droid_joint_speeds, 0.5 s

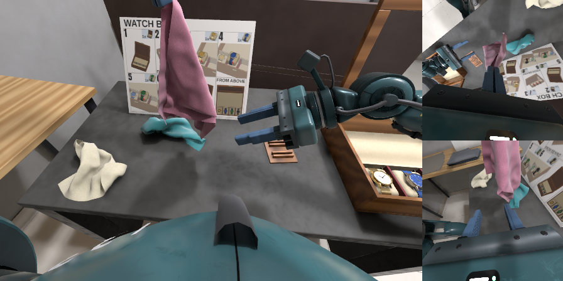R joints 76 58 -75 128 -71 40 -27, 368 -32 174, 7 87 -49, 100 -8 0, 50. L joints 165 17 -144 88 -15 81 172, 410 109 378, 6 -19 -98, 65 75 -11, 2. Torso joints 254. Base. Head 6 49. Camera 107 8 429, 66 7 -75, 10 -100 0

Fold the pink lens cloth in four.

[0.18, -0.07, -0.11, 0.12, -0.51, -0.07, 0.70, 0.55, -0.11, -0.05, 0.05, -0.18, -0.11, 0.02, 0.00, 1.00, -0.002, 0.000, 0.000, 0.000, 0.00, 0.00]
